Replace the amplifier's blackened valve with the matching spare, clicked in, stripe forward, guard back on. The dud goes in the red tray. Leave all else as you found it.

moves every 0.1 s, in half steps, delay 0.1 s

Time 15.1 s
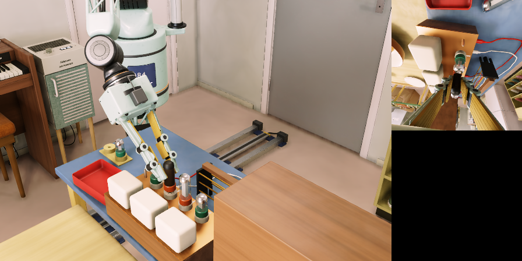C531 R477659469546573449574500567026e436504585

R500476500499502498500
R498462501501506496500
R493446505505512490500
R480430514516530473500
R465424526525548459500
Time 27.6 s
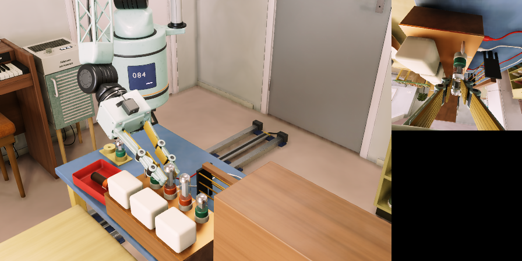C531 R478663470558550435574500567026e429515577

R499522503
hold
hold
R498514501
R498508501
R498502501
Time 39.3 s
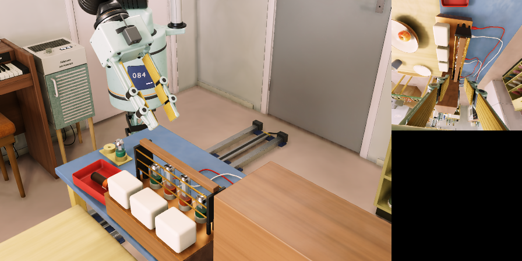C531 R476621471545573449575500567050e435483604

done
